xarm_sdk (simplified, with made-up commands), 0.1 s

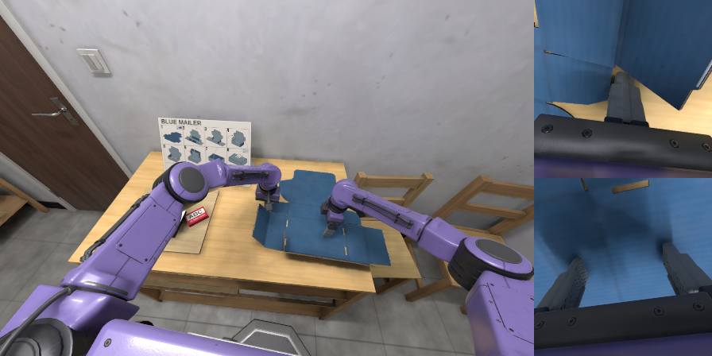R 552 -164 16, 0 8 -100, -100 -1 0, 94. L 593 83 12, 0 0 -100, 0 100 0, 0. Base. Head 9 48. Camera 124 13 727, 66 10 -74, 16 -99 0
right.set_servo_cartesian([552.4, -164.0, 15.7, -179.9, 4.6, -89.5])
right.set_gripper_position(848)
left.set_servo_cartesian([593.2, 82.7, 12.0, 179.8, 0.1, -179.8])
left.set_gripper_position(0)
base.move(0.0, 0.0, 0.0)
head.move(9.0, 48.1)

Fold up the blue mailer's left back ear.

right.set_servo_cartesian([551.6, -164.2, 3.6, -180.0, 5.1, -89.5])
right.set_gripper_position(850)
left.set_servo_cartesian([594.5, 71.1, 9.4, 179.9, 0.0, -179.9])
